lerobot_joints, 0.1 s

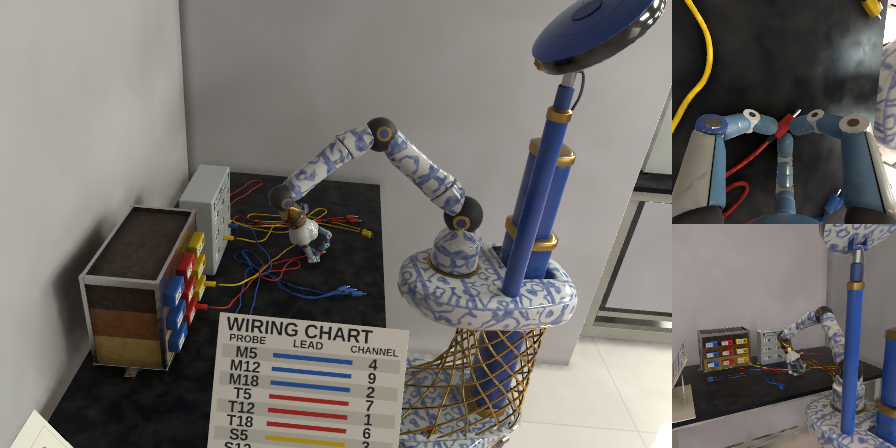R joints 25 47 34 88 149 -85 62, 467 -66 8, -47 -18 -86, -68 70 23, 13, tips 0 -17 131, 14 8 131, -9 7 132. Torso joints 467. Base. Camera 710 1411 990, -17 -85 -50, -99 15 7
{"j1.pos": 24.9, "j2.pos": 47.0, "j3.pos": 34.4, "j4.pos": 87.5, "j5.pos": 148.7, "j6.pos": -85.3, "j7.pos": 61.7, "grip.pos": 9, "thumb_x.pos": 0.0, "thumb_y.pos": -16.6, "thumb_z.pos": 131.1, "index_x.pos": 13.6, "index_y.pos": 7.6, "index_z.pos": 130.8, "middle_x.pos": -9.5, "middle_y.pos": 6.9, "middle_z.pos": 131.6, "t1.pos": 467.0, "forward.pos": 0.0, "left.pos": 0.0, "turn_left.pos": 0.0}

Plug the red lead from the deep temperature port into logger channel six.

{"j1.pos": 25.0, "j2.pos": 45.6, "j3.pos": 34.7, "j4.pos": 86.3, "j5.pos": 149.4, "j6.pos": -87.4, "j7.pos": 60.8, "grip.pos": 7, "thumb_x.pos": 0.0, "thumb_y.pos": -14.6, "thumb_z.pos": 131.1, "index_x.pos": 12.6, "index_y.pos": 7.6, "index_z.pos": 130.8, "middle_x.pos": -6.9, "middle_y.pos": 3.7, "middle_z.pos": 129.7, "t1.pos": 467.1, "forward.pos": -0.1, "left.pos": 0.0, "turn_left.pos": 0.0}
